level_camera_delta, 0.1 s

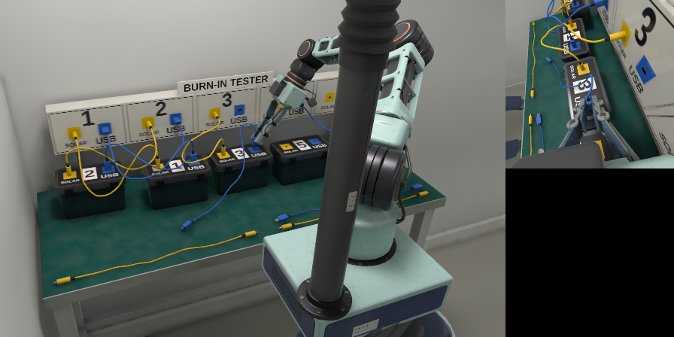R 43 642 1243, -50 84 -21, -39 0 92, 11. Camera 795, 2 52 85, 100 -4 0

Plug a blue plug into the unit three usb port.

R501506501500500501489
